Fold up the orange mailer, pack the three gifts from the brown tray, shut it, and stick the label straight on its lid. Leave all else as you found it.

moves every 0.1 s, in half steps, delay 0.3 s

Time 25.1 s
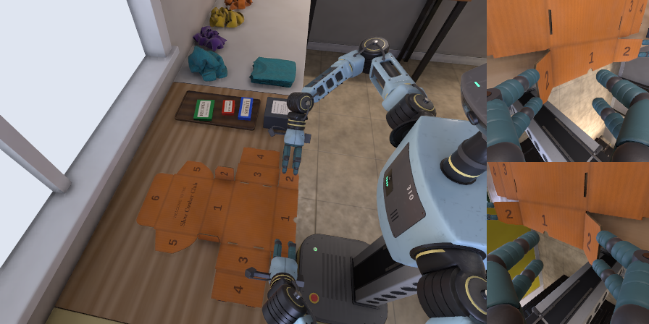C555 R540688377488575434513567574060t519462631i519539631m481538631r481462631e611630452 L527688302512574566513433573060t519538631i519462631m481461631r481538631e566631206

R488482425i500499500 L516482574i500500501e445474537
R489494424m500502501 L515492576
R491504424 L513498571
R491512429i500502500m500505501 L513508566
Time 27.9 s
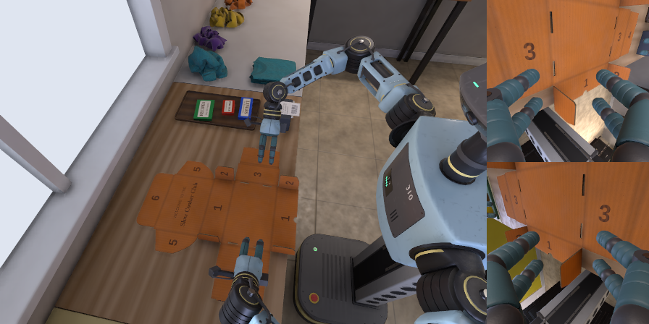C555 R519685388489574434513567573060t519462631i519538631m481538631r481462631e597627449 L504685299512574566513433573060t519538631i519462631m481462631r481538631e554628214

L480524441
R502510527
L499504491
hold
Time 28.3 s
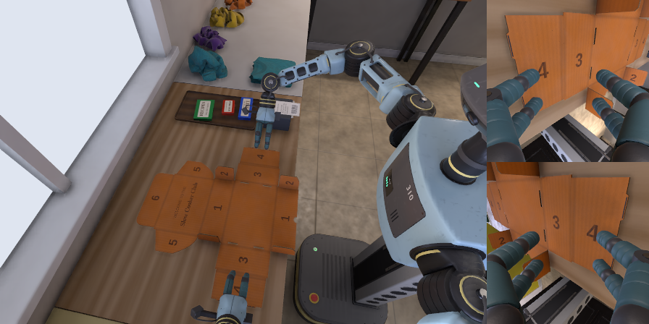C555 R518692408489574434513567573060t519462631i519538631m481538631r481462631e598631450 L495692281512574566513432573060t519538631i519462631m481462631r481538631e556632213

hold
hold
hold
R498500499 L500500500
hold
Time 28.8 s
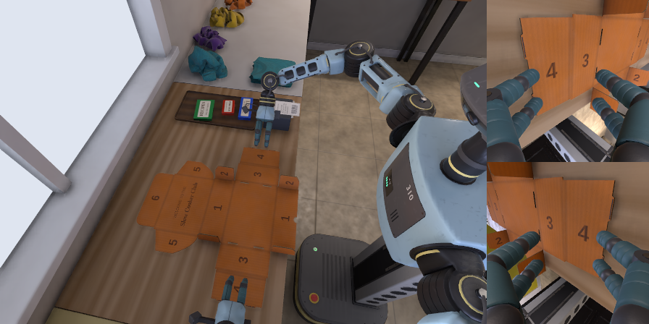C555 R518693410488574434513567573060t519462631i519538631m481538631r481462631e599632450 L495693279512574566513433573060t519538631i519462631m481462631r481538631e556632213

hold
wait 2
R504516500e494500498 L503514499
R506532501e490504498 L503530499499498502500
R504540500e488506497 L502538501
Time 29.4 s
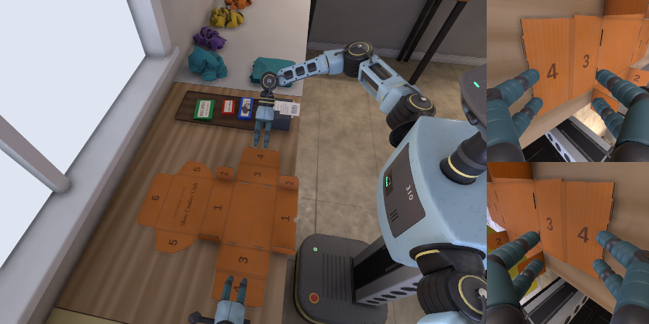C555 R517693410488574434513567573060t519462631i519538631m481538631r481462631e598632449 L494693279512574566513433573060t519538631i519462631m481462631r481538631e556632213

R503536499 L503536503
R501524494 L503524508
R499512487 L505512513
R500504480 L506504518e489492506
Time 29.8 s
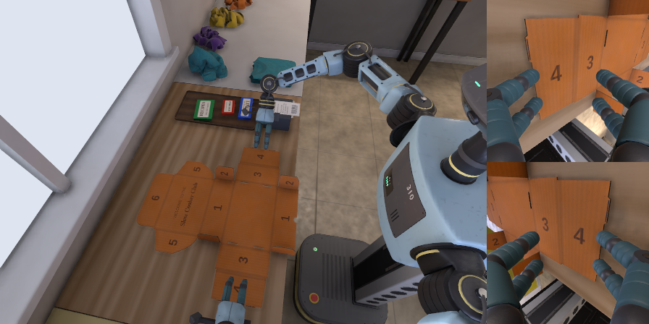C555 R518698410489574434513567573060t519462631i519538631m481538631r481462631e597633449 L495698279511574566513433573060t519538631i519462631m481462631r481538631e555633213

R500498480 L505498519e490492509
R500494485 L504492515
R500490489 L504488511m500501500
R501482492i500498500 L505482509
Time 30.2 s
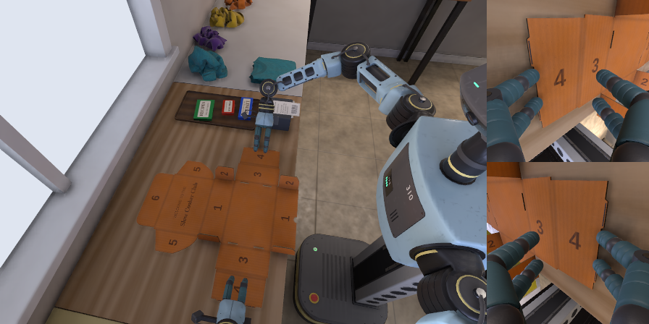C555 R517700409488574434513567573060t519462631i519538631m481538631r481462631e596633449 L495700280511574566513433573060t519538631i519462631m481462631r481538631e555634214

R501472492m500496500 L505472509i500504500
R501460487i500495500 L505460513m500505501
R500452480i500494500m500494500 L507452518i500506501m500507501
R497448471i500493499m500493500 L508448527i500507501m500508501
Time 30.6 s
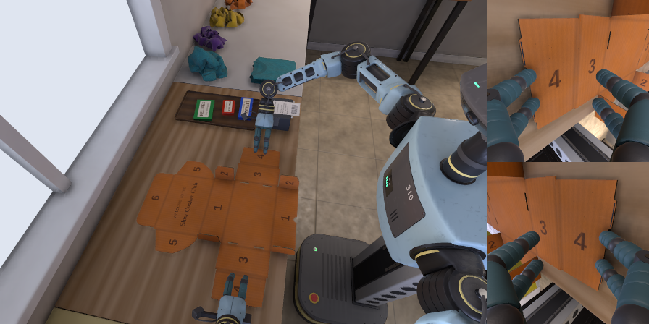C555 R517699407489575434513567573064t519462631i519542631m481542631r481462631e596632449 L495699282511575565513434574064t519538631i519458631m481458631r481538631e555632214

R495446461i500491499m500491500 L508446538i500509500m500510500
R493450449m500490500 L510450548i500510500m500511500
R493454440i500490500m500489500 L512456559i500512500m500512500
R490466433i500490500m500488500 L513466566i500512500m500513500
